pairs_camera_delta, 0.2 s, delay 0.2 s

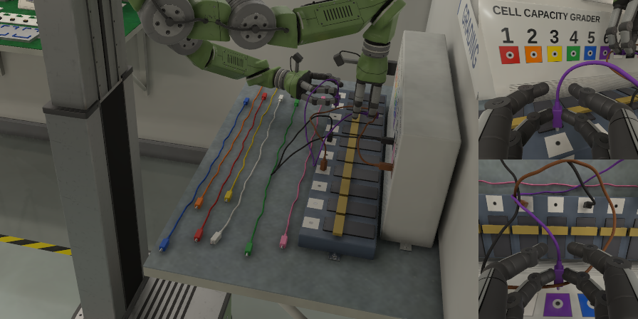R 301 -118 1359, -5 83 56, 20 -54 82, 22, tips 19 -19 146, 18 19 147, -18 11 145, -18 -10 144. L 268 -187 1576, 85 29 -44, -53 49 -70, 23, tips 18 20 147, 18 -19 147, -18 -12 146, -18 10 145. Base. Camera 816, 2 -83 -55

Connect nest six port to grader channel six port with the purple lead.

R: position x=+0 y=+0 z=+0 grip=+1 thumb thumb_x=+0 thumb_y=+0 thumb_z=+0 index index_x=+0 index_y=+0 index_z=+0 middle middle_x=+0 middle_y=-49 middle_z=-43 ring ring_x=+0 ring_y=+48 ring_z=-41 | L: position x=+2 y=+20 z=+11 rotation rx=+0.1 ry=+0.2 rz=+0.7 grip=-1 thumb thumb_x=+0 thumb_y=+0 thumb_z=+0 index index_x=+0 index_y=+1 index_z=+0 middle middle_x=+0 middle_y=+51 middle_z=-45 ring ring_x=+0 ring_y=-49 ring_z=-45 | base forward=+0 left=+0 turn_left=+0.0
